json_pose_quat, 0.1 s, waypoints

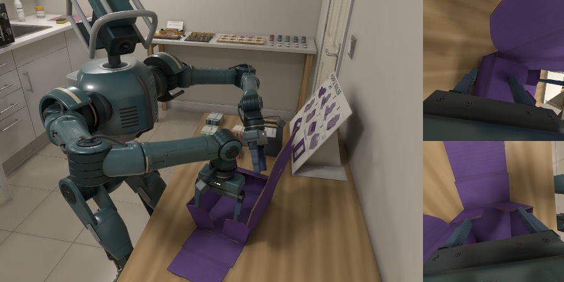R 486 -128 99, -9 0 -100, -99 -14 9, 101. L 508 105 103, 40 -38 -83, 8 -89 45, 70. Base. Camera 822 -729 706, -44 74 -50, 85 52 1
{"right": {"position": [0.486, -0.128, 0.099], "rotation": [0.029, 0.754, -0.655, -0.037], "gripper": 0.101}, "left": {"position": [0.508, 0.105, 0.103], "rotation": [0.219, 0.953, 0.088, 0.190], "gripper": 0.070}, "base": [0.000, 0.000, 0.000]}

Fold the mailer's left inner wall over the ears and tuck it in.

{"right": {"position": [0.485, -0.130, 0.090], "rotation": [0.023, 0.753, -0.657, -0.031], "gripper": 0.102}, "left": {"position": [0.509, 0.108, 0.100], "rotation": [0.217, 0.954, 0.094, 0.185]}}
